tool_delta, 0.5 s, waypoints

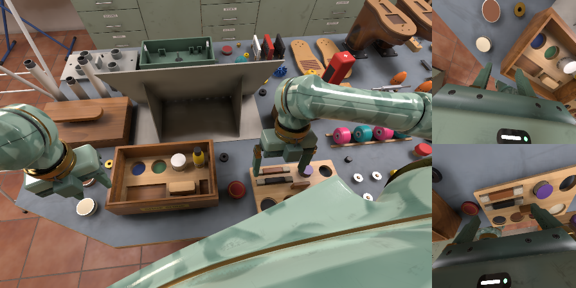R 161 489 213, 2 96 -27, 99 1 10, 109. L -274 448 149, 0 100 -2, 90 1 43, 51. Base. Head -25 60. Camera 570, 0 86 51, 100 0 0

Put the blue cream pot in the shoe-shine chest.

R500500497500500500500 L500500500 B500500500
